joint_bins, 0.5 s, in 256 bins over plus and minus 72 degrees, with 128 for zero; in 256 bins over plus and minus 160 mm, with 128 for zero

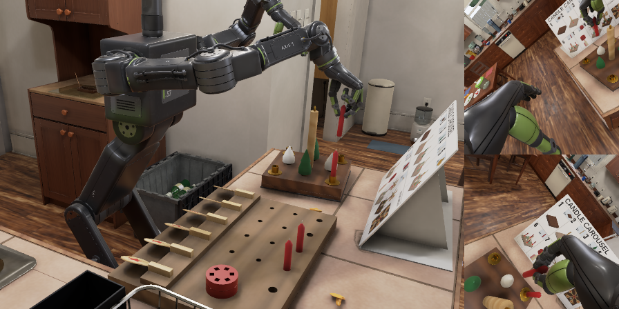R joints 98 9 -80 68 70 -77 40, 606 32 221, -2 -4 -100, 94 34 -3, 5, tips 15 35 124, 24 53 125, 7 57 125, -11 43 56, -22 42 51. L joints 120 83 -71 125 96 -101 42, 340 341 321, 0 0 -100, -100 0 0, 96, tips 15 12 123, 21 -106 124, 4 -106 125, -13 -107 122, -28 -104 102. Torso joints 459. Base. Camera 813 -1186 563, -37 85 -37, 91 41 3

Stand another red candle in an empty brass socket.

121 106 123 110 120 135 135 0 128 128 128 128 130 129 128 127 128 128 128 128 128 128 128 128 127 128 128 128 128 129 255 128 128 128 128 128 128 128 128 128 128 128 128 128 128 128 128 128 128 128
